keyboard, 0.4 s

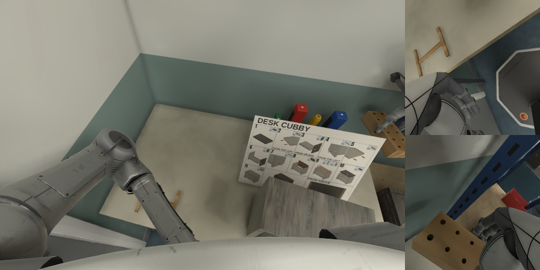R 664 552 388, -18 98 -7, 98 18 -2, 55, tips 13 15 134, 25 86 135, 7 86 136, -11 86 132. L -119 708 -64, -23 81 -54, 11 -53 -84, 26, tips 15 -29 135, 25 -71 136, 7 -72 135, -11 -72 131. Base. Head -5 56. Camera 1575, 0 83 56, 100 0 0

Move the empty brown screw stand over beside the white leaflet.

R> d6 f33 s5 i3 e9 j1 x15 L> x1
